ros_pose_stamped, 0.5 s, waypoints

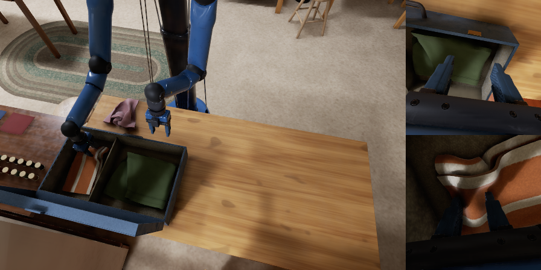R 587 -258 44, 0 0 -100, 100 4 0, 39. L 482 116 233, 21 1 -98, -4 100 0, 61. Base. Camera 942 451 1170, -46 -14 -88, -26 96 -1
right_pose: {position: {x: 0.5872, y: -0.2581, z: 0.0445}, orientation: {x: 0.693, y: 0.721, z: -0.002, w: 0.000}}
right_gripper: {position: 0.0387}
left_pose: {position: {x: 0.4819, y: 0.1157, z: 0.2331}, orientation: {x: -0.020, y: 0.994, z: 0.004, w: 0.107}}
left_gripper: {position: 0.0606}
base: {forward: 0.0000, left: 0.0000, turn_left: 0.000}

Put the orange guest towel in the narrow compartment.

right_pose: {position: {x: 0.5788, y: -0.2579, z: 0.0450}, orientation: {x: 0.693, y: 0.720, z: -0.001, w: 0.000}}
right_gripper: {position: 0.0616}
left_pose: {position: {x: 0.4820, y: 0.1158, z: 0.2331}, orientation: {x: -0.020, y: 0.994, z: 0.004, w: 0.107}}
base: {forward: 0.0000, left: -0.0001, turn_left: 0.000}
